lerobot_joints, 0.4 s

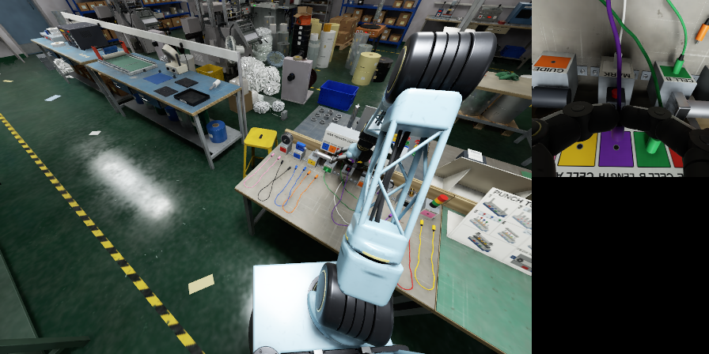R joints 20 35 -8 107 13 23 -93, 702 -318 183, 26 -12 -96, 56 83 5, 0, tips 0 -14 158, 30 102 172, 0 9 160, -30 103 172. Torso joints 544. Base. Camera 17 199 902, 65 -3 -76, -5 -100 0
{"j1.pos": 20.2, "j2.pos": 34.5, "j3.pos": -8.1, "j4.pos": 107.0, "j5.pos": 13.2, "j6.pos": 22.8, "j7.pos": -93.3, "grip.pos": 0, "thumb_x.pos": 0.0, "thumb_y.pos": -13.8, "thumb_z.pos": 157.9, "index_x.pos": 30.3, "index_y.pos": 102.4, "index_z.pos": 172.2, "middle_x.pos": 0.0, "middle_y.pos": 8.8, "middle_z.pos": 160.3, "ring_x.pos": -30.3, "ring_y.pos": 102.6, "ring_z.pos": 172.1, "t1.pos": 543.8, "forward.pos": 0.0, "left.pos": 0.0, "turn_left.pos": 0.0}

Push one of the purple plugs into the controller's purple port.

{"j1.pos": 20.4, "j2.pos": 35.5, "j3.pos": -8.2, "j4.pos": 105.1, "j5.pos": 12.9, "j6.pos": 23.4, "j7.pos": -93.1, "grip.pos": 0, "thumb_x.pos": 0.0, "thumb_y.pos": -11.5, "thumb_z.pos": 156.5, "index_x.pos": 30.3, "index_y.pos": 106.8, "index_z.pos": 170.2, "middle_x.pos": 0.0, "middle_y.pos": 4.4, "middle_z.pos": 157.3, "ring_x.pos": -30.3, "ring_y.pos": 106.4, "ring_z.pos": 170.0, "t1.pos": 543.8, "forward.pos": 0.0, "left.pos": 0.0, "turn_left.pos": 0.0}
